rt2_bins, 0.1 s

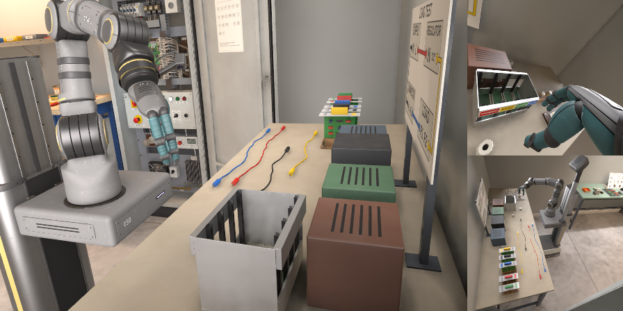R 403 -193 213, 16 7 -98, 52 -85 3, 56, tips 13 5 105, 18 73 106, 3 74 105. Base. Camera 682 -672 372, -32 90 -31, 95 32 -7

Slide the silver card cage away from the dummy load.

0 132 128 127 124 132 142 78 128 128 128 128 128 128 128 128 128 128 128 128
